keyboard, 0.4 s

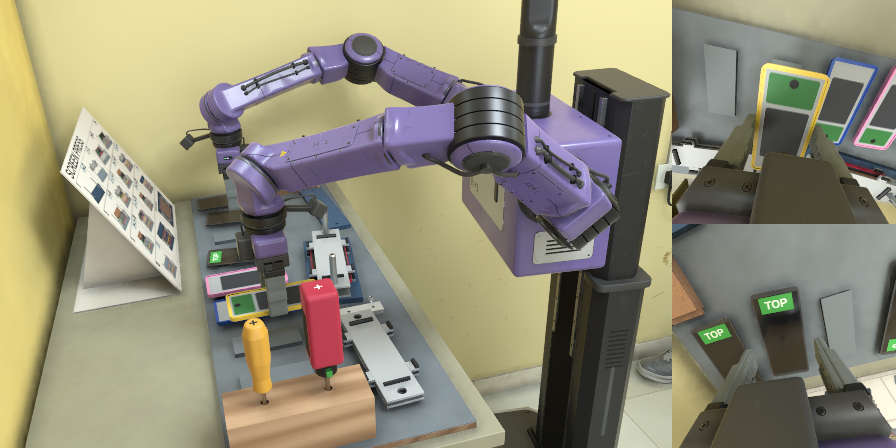R -264 589 1353, 0 100 0, 13 0 -99, 76. L -135 566 894, 0 100 0, -26 0 97, 70. Base. Camera 662, -3 45 89, 100 6 0

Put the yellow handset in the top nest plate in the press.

L> d31 r22 w72 q29 x6
